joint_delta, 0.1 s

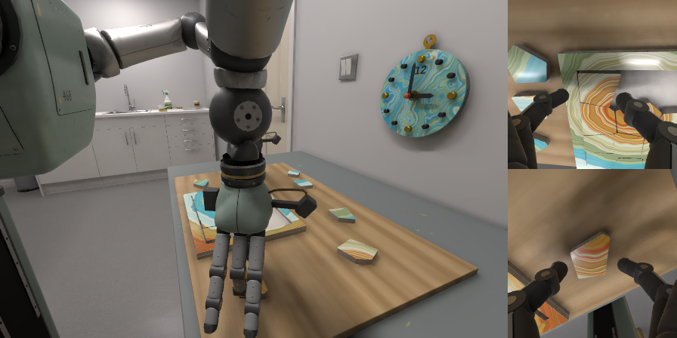R joints 115 48 -127 139 -66 -2 -65, 358 -228 48, 0 -1 -100, -51 -86 1, 54, tips 0 -37 145, 23 101 131, 0 35 146, -23 101 131. L joints 111 18 -120 108 -68 11 -101, 484 106 62, 0 10 -99, -12 -99 -10, 51, tips 0 35 145, 23 -100 132, 0 -34 147, -23 -101 131. Torso joints 672. Base. Camera 268 -501 305, 34 89 -31, 93 -36 -2

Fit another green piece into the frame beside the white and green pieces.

R500499500500500500501501t500500500i500503497r500503497 L505548501498490508551501t500500500i500497497m500499500r500499498 B500500500
